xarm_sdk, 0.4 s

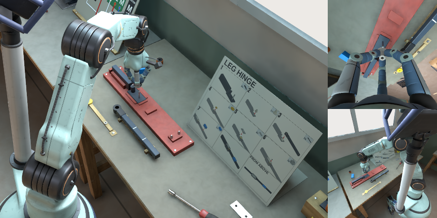R 344 358 951, 0 -1 -100, -99 -17 0, 11, tips 0 -14 146, 12 6 147, -12 6 147. Base. Camera 2 -694 1996, 27 62 -74, 92 -39 1
arm.set_servo_cartesian([343.8, 358.2, 951.1, 180.0, -0.5, -80.3])
arm.set_gripper_position(66)
arm.move_thumb(0.0, -14.0, 146.2)
arm.move_index(11.7, 6.3, 146.8)
arm.move_middle(-11.7, 6.4, 146.8)
base.move(0.0, 0.0, 0.0)

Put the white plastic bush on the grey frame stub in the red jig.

arm.set_servo_cartesian([341.3, 357.3, 951.2, 179.6, -0.2, -77.6])
arm.set_gripper_position(0)
arm.move_thumb(0.0, -10.9, 144.9)
arm.move_index(7.0, 3.7, 144.5)
arm.move_middle(-7.0, 3.7, 144.6)
